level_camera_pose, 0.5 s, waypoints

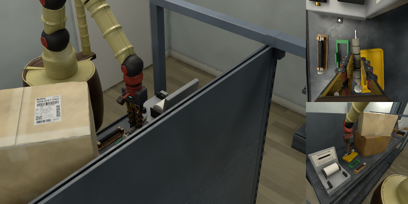R -115 1080 1326, -1 100 2, 82 2 -57, 16. Camera 1236, -3 59 80, 100 5 0
R471770581499600502582502443016

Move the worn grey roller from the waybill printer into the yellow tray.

R468788555499600501585501448001
